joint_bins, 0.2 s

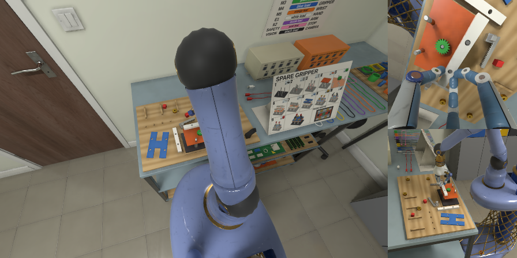R joints -27 25 -39 119 21 48 -24, 426 -39 108, -8 2 -100, 100 -3 -8, 13, tips 0 -24 147, 10 6 144, -5 6 145. Torso joints 516. Base. Head -15 57. Camera 7 132 727, 52 -14 -84, -27 -96 0

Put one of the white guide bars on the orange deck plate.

131 132 131 130 132 122 125 0 128 128 128 128 128 128 128 128 128 128 128 128 128 128 128
